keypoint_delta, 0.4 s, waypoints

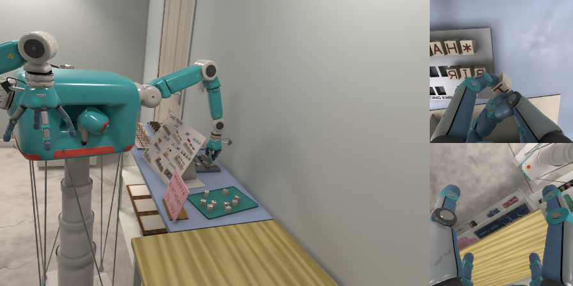R -388 317 763, 0 100 0, 81 0 58, 126, tips 0 -73 123, 72 0 123, 0 72 123, -72 0 123. L 88 678 1609, 1 100 2, 91 0 -41, 0, tips 0 -24 80, 14 0 124, 0 5 97, -12 0 123. Base. Camera 759, 5 34 94, 99 -15 0

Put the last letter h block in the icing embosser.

R500500500 L457507599497500515495500488t500500505i487500494m500507489r513500493 B500500500
